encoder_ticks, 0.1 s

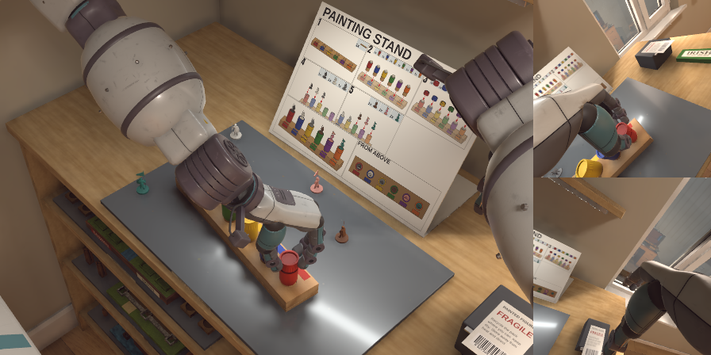R joints 105 55 -92 115 54 -74 72, 704 -207 399, 12 1 -99, 99 -10 12, 119, tips 21 -14 152, 30 130 154, 6 130 155. L joints 99 40 -122 122 29 -57 90, 556 59 100, 0 2 -100, -95 31 1, 22, tips 23 -35 153, 34 -77 155, 8 -79 154. Torso joints 561. Camera 55 -473 997, 46 55 -70, 76 -64 0
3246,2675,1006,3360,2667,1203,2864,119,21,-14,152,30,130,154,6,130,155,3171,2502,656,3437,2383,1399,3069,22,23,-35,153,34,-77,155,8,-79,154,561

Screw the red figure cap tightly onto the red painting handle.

3248,2675,1007,3358,2668,1204,2862,119,21,-14,152,30,130,154,6,130,155,3252,2505,555,3389,2439,1689,2823,7,24,-61,145,32,-66,151,8,-66,150,560
